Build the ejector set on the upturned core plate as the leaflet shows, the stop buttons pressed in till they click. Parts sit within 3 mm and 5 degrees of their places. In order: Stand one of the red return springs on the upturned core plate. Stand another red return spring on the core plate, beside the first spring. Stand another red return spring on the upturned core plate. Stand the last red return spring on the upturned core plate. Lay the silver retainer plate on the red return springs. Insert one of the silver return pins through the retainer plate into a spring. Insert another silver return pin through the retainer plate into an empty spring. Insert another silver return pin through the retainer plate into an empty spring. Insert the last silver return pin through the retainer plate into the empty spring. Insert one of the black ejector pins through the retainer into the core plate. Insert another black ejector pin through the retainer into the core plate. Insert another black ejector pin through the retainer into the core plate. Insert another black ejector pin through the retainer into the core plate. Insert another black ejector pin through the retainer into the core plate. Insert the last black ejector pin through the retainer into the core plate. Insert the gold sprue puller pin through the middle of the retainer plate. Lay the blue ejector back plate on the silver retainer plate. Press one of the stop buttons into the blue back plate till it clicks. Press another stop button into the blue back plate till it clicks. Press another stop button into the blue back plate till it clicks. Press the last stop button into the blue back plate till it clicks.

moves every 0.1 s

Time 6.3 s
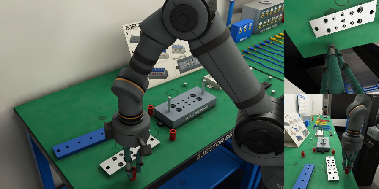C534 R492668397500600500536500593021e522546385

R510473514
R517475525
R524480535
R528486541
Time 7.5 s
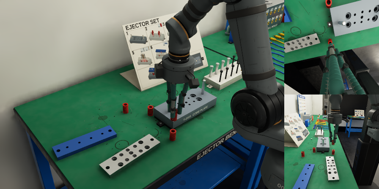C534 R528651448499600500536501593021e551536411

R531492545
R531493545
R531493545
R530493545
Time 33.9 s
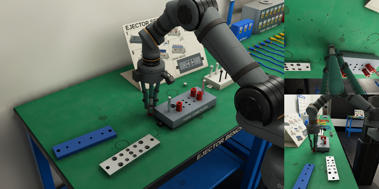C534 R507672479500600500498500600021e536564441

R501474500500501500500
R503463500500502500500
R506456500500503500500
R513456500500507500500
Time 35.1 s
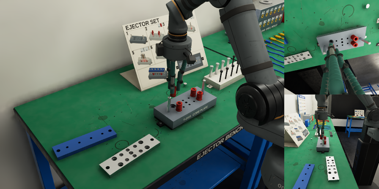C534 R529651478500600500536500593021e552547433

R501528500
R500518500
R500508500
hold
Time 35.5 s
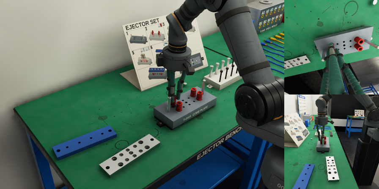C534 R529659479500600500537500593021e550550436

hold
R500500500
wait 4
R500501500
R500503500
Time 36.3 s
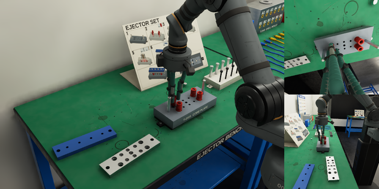C534 R530659479500600500537500593021e550550436

R500505500
R500505500
R500505500
R500505500
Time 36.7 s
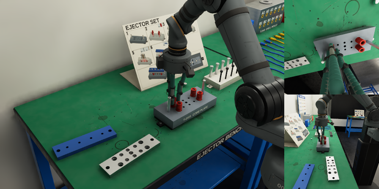C534 R530662479500600500537500593021e550551437

hold
R500502500
hold
R500500500500500499510
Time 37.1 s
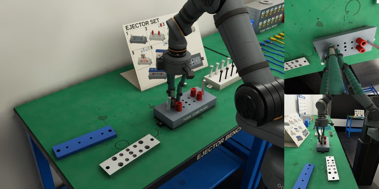C534 R530663479500600500537500593021e550551438

R500500500500500499507
R500500500500500500500
R500500500
hold
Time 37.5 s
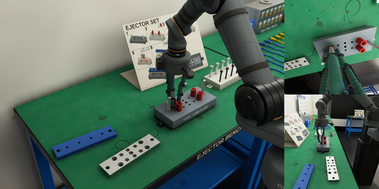C534 R529663479500600500537500593028e549552438

hold
R500498500
R500494500
R500483500
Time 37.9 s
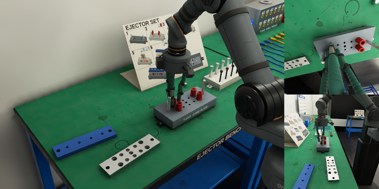C534 R530661479500600500537500593028e550551437

R499472499
R497463496500498500500
R494460491500495500540
R488467484499490500540
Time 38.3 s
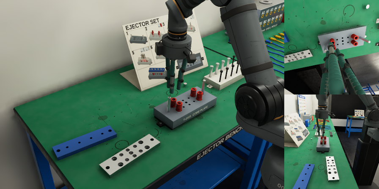C534 R528645476499600501532499595029e552544430

R482479477499486499540
R479492472499484499540
R477502470499483500540
R477507470500483500540
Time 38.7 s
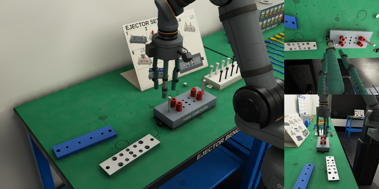C534 R518642464500600500507500600061e549541422

R478509469500483500540
R477509469500482500535
R477509470499482500500
R477509470499483500500
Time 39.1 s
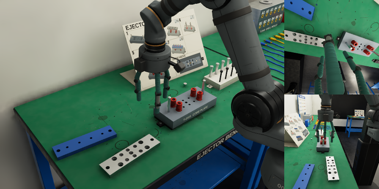C534 R508646450500600500480500598097e543541415

R478509470500483500500
R478509469500482500500
R478510469500482500500
R477512470500483501500
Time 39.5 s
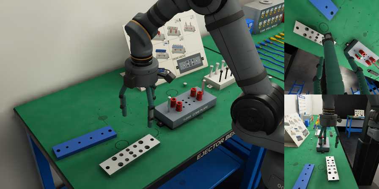C534 R498651437500600501455500589100e536542409

R477514471499483501500
R479521472499484500500
R482528476500486500500
R488530484500491500500
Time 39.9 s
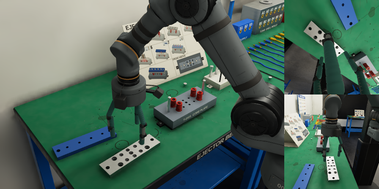C534 R489661426501600500436500577100e527546405

R494528491500495501500
R498519497
R500509500
hold
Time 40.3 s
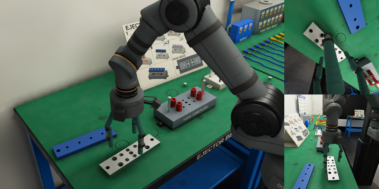C534 R488668425500600500434500575100e522550405

hold
R500500500
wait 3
R500501500
R500504500
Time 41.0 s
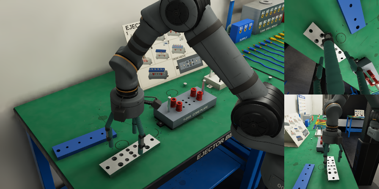C534 R488668425500600500434500575100e522550405

R499511500
R499517499
R499519499
R500517500500500500497
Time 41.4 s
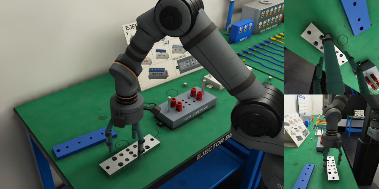C534 R488675424500600500434500575100e519554407

R500511500
R500505500500500500473
R500502500
hold
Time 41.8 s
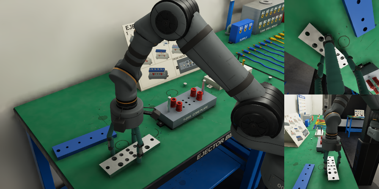C534 R488678424500600500434500575090e518556408

R500501500
hold
hold
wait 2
R500498500
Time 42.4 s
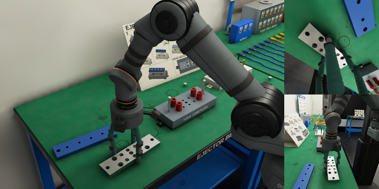C534 R488678425500600500434500575082e518556408

R500493500
R500480500
R501464501
R504451503
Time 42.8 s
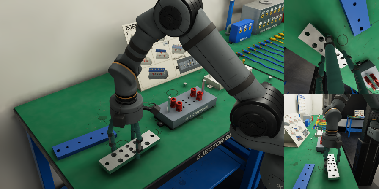C534 R488671425500600500434500575082e521552406

R508443506
R517445513499501500500
R526453519
R535464526500502500500e536483510
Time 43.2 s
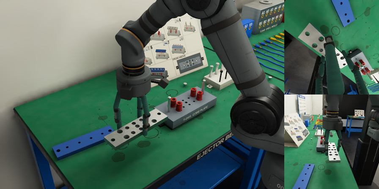C534 R493652428500600500434500575082e535541404

R540472530
R543477532499502500500
R544479532
R544482532500502499500
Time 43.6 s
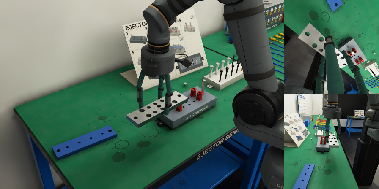C534 R513640443499600500436500577082e551535409

R544485531
R539494528500502499500
R532504524
R521514515
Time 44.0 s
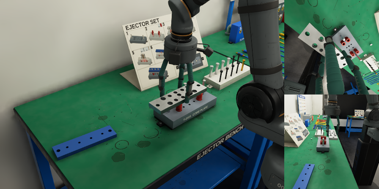C534 R530639455499600500437500578082e560534414

R510519507
R503514500
R501505499
R501499500
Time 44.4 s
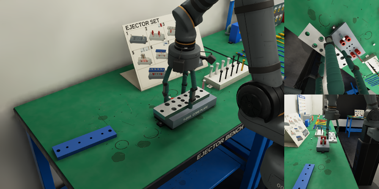C534 R532647457500600500438500578082e559536418

hold
hold
R500496499
hold
hold
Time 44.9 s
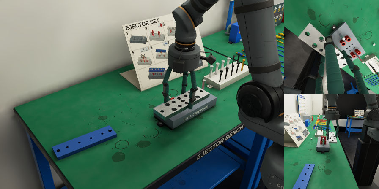C534 R532647457500600500438500578082e558536419

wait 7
R501496499
hold
R501496499
hold
hold
R501496501
R502496505
R505496513
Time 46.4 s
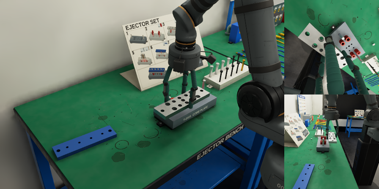C534 R533647458500600500437500578082e559536419

R508496523
R511497534
R512497540
R512497543500501500500
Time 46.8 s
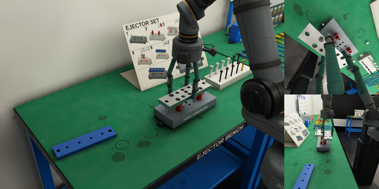C534 R538647474500600499438501578082e560540429

R512497540
R510499532
R506500522
R503499511
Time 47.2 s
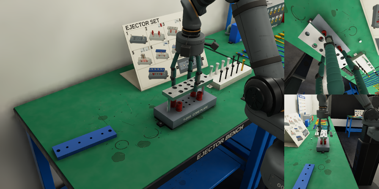C534 R541649487500600499438501578082e562545440

R501498503
hold
hold
R500496499
hold
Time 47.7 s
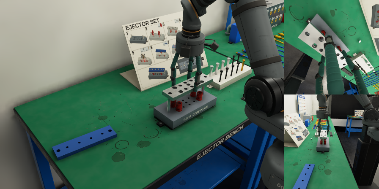C534 R542649487500600500438500579082e562545440

hold
R500498499
R500499499
R501500499
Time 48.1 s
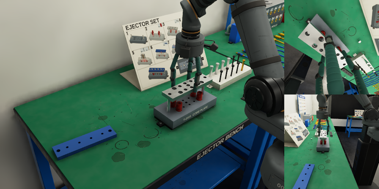C534 R541650487500600500438500578082e562546440

R501501498
R501501499
R501501499
R501501499
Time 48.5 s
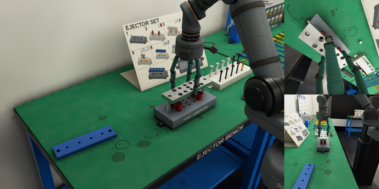C534 R541652487500600500438500578082e562547441

R501502498
R501502498
R501501499
R501501499
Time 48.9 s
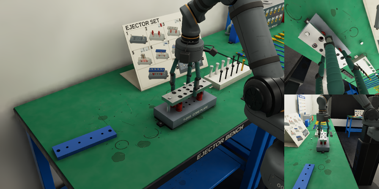C534 R541655487500600500438500578082e561547442

R501501499
R501501499
R501501498
R501502498
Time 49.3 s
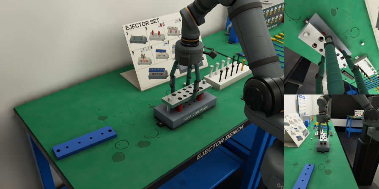C534 R541657487500600500438500578082e561548443

R501502499
R501500499
R501499499
R501500499
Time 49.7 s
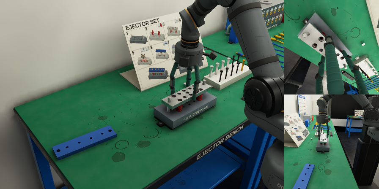C534 R541658487500600500438500578082e560549444

R501505499500500500510
hold
R500500500
hold
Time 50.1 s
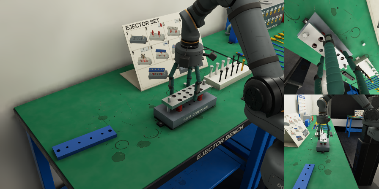C534 R541658487500600500438500578092e560549444

hold
hold
hold
hold
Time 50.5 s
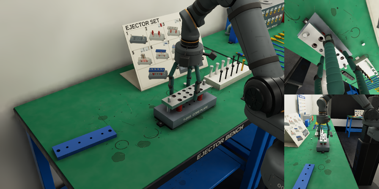C534 R541658487500600500438500578092e560549444

R500498500
R500494500
R500486500
R500479500
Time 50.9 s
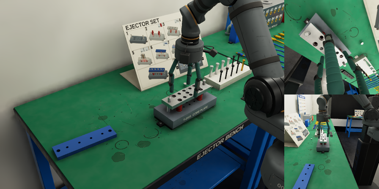C534 R541654487500600500438500578092e561548443

R500476500
R500477500
R500484500
R500492500
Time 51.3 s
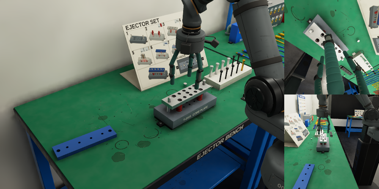C534 R541646487500600500438500578092e563545439

hold
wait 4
R500500501
hold
hold
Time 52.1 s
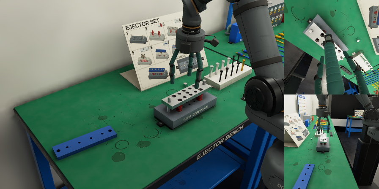C534 R541646487500600500438500578092e563545439

hold
B497500497
B489500489
B478500477
R502500502 B466500465
